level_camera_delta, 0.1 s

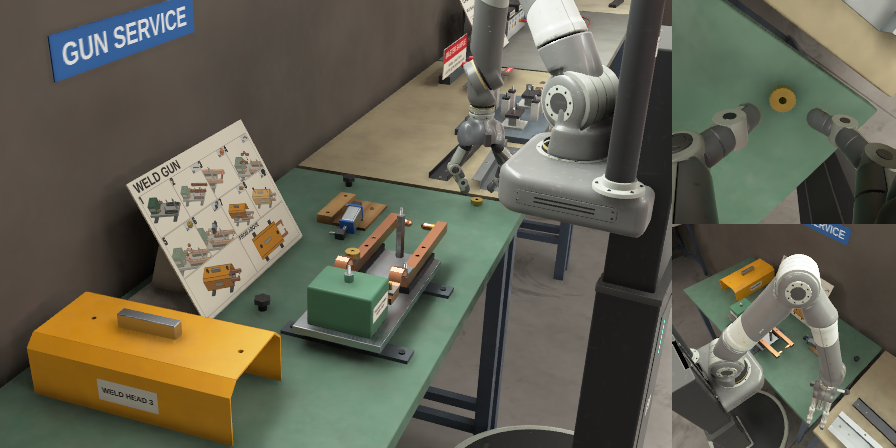R 357 794 1930, 3 100 -1, 99 -3 12, 43, tips 0 -34 176, 30 125 157, 0 32 178, -30 125 157. Base. Camera 851, 0 42 91, 100 0 0

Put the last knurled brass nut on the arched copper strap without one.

R501517501500501499501t500500500i500500500m500500500r500501500
